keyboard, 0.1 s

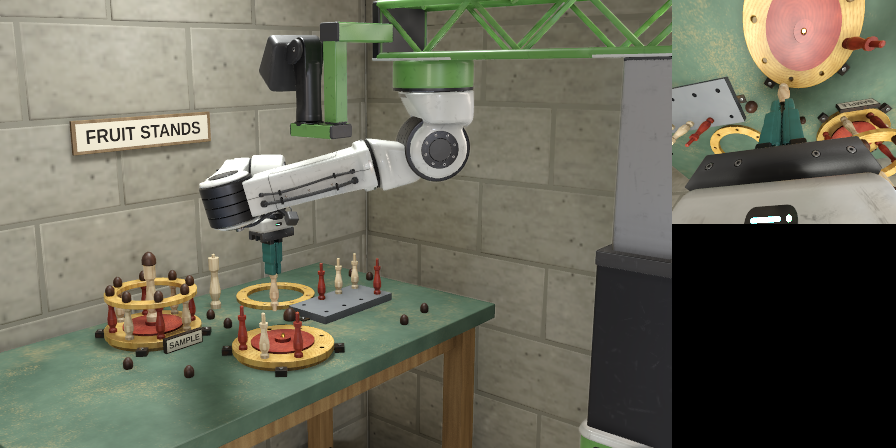R -151 460 1659, 0 100 0, -69 0 -73, 6. Base. Camera 625, 0 21 98, 100 1 0

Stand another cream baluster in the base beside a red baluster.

> a14 f4 s15 x6
